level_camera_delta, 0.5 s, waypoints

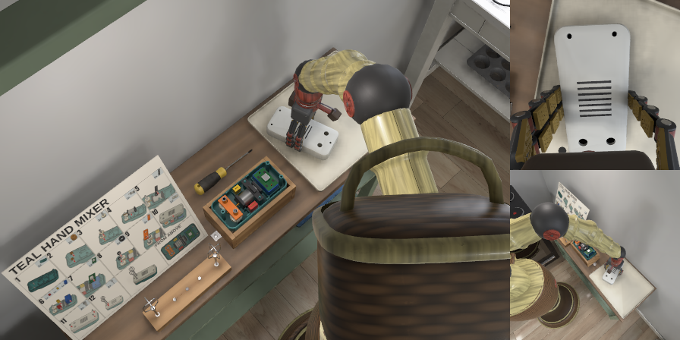R 127 1409 759, 0 100 1, 48 -1 88, 92. Base. Camera 1439, -1 91 41, 100 1 0

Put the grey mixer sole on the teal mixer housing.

R489419483500534500494 B500500500
